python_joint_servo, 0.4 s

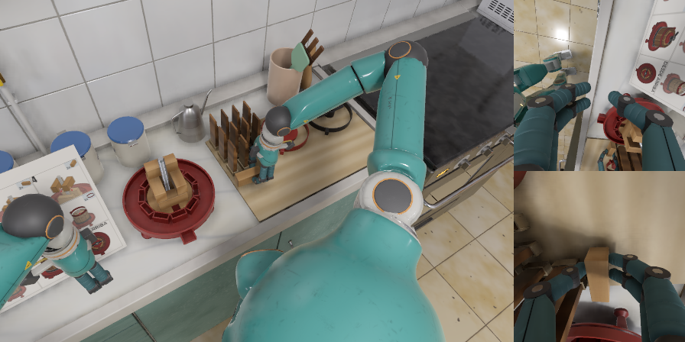R joints 101 90 -115 124 -100 47 82, 391 -324 41, 18 8 -98, -89 43 -12, 25, tips 0 -23 146, 12 19 147, -12 19 147. L joints 106 72 -78 118 -72 82 57, 399 166 222, 2 -9 -100, 98 -19 4, 22, tips 0 20 145, 12 -19 147, -12 -19 146. Torso joints 474. Base. Camera 26 197 924, 33 -48 -81, -77 -64 6
right.servo_j([1.765, 1.573, -2.007, 2.171, -1.742, 0.812, 1.425])
right.gripper.move(0.025)
right.move_thumb(0.000, -0.023, 0.146)
right.move_index(0.012, 0.019, 0.147)
right.move_middle(-0.012, 0.019, 0.147)
left.servo_j([1.856, 1.258, -1.367, 2.054, -1.251, 1.439, 0.998])
left.gripper.move(0.022)
left.move_thumb(0.000, 0.020, 0.145)
left.move_index(0.012, -0.019, 0.147)
left.move_middle(-0.012, -0.019, 0.146)
torso.move(0.474)
base.move(0.000, 0.000, 0.000)

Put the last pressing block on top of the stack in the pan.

right.servo_j([1.775, 1.583, -2.001, 2.176, -1.728, 0.825, 1.416])
right.gripper.move(0.007)
right.move_thumb(0.000, 0.004, 0.134)
right.move_index(0.012, -0.001, 0.139)
right.move_middle(-0.012, -0.001, 0.139)
